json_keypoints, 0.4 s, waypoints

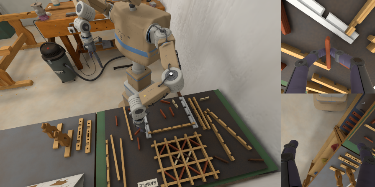R 346 -24 338, 0 0 -100, 0 100 0, 126, tips 0 -74 146, 0 74 147. L 378 461 75, 0 0 -100, -11 99 0, 3, tips 0 10 145, 0 -9 146. Base. Camera 562 733 881, -37 -48 -79, -76 65 -4
{"right": {"points": [346.4, -23.8, 458.1, 346.3, -97.1, 338.2, 346.3, 49.0, 337.9], "thumb": [0.0, -74.4, 146.1], "index": [0.0, 73.6, 146.7]}, "left": {"points": [378.9, 461.7, 194.7, 377.2, 472.8, 74.6, 379.7, 450.0, 74.7], "thumb": [0.0, 10.1, 144.7], "index": [0.0, -9.4, 146.0]}, "base": [0.0, 0.0, 0.000]}

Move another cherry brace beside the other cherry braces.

{"right": {"points": [345.8, -23.7, 458.2, 345.8, -97.0, 338.4, 345.8, 49.1, 338.1]}, "left": {"points": [381.2, 461.8, 165.3, 379.3, 471.3, 45.3, 382.0, 451.5, 45.4], "thumb": [0.0, -16.2, 128.2], "index": [0.0, 30.6, 117.9]}, "base": [0.1, -0.1, 0.000]}
